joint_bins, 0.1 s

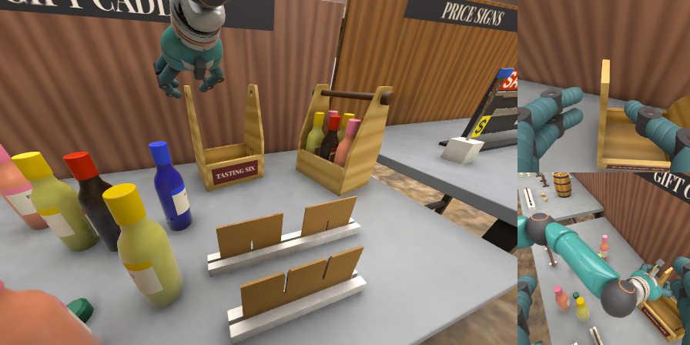R joints 78 73 -11 127 104 -72 108, 371 -96 523, 46 73 -50, 87 -49 9, 126, tips 0 -75 146, 12 74 147, -12 74 147. L joints 92 19 -70 83 -157 89 -2, 629 -50 266, 86 10 -50, 11 -99 0, 39, tips 0 29 146, 12 -28 147, -12 -28 147. Torso joints 481. Base. Head -22 29. Camera 193 -34 283, 81 -33 -48, -37 -93 0

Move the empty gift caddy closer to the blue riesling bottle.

128 128 128 128 128 128 128 255 128 128 128 128 128 128 128 128 128 128 128 128 128 129 128 127 80 128 128 128 128 128 128 128 128 128 128 128 128 128 128 128
